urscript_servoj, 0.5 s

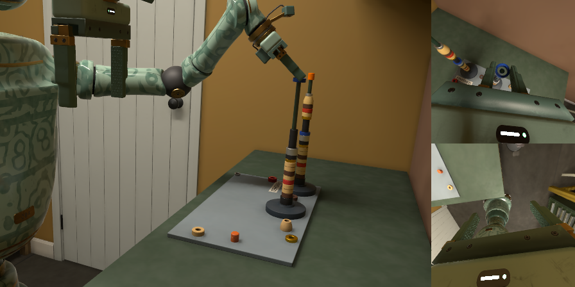R joints 139 37 -103 93 -101 125 -169, 462 -192 360, 0 0 -100, 0 -100 0, 110. L joints 93 35 -39 76 80 -116 -114, 690 345 376, 72 12 -69, 17 -99 0, 30. Torso joints 302. Base. Camera 764 -660 428, -26 94 -24, 96 28 6
servoj([2.4346, 0.6452, -1.8032, 1.6157, -1.7700, 2.1900, -2.9551]) # right
rq_move(0) # right
servoj([1.6261, 0.6072, -0.6861, 1.3221, 1.3923, -2.0210, -1.9849]) # left
rq_move(185) # left
set_torso([0.302])
set_base([0.000, 0.000, 0.0000])

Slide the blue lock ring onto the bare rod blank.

servoj([2.4338, 0.6457, -1.8035, 1.6156, -1.7701, 2.1896, -2.9554]) # right
servoj([1.3709, 0.6808, -0.6744, 1.4863, 1.2526, -1.8375, -1.9881]) # left
rq_move(207) # left
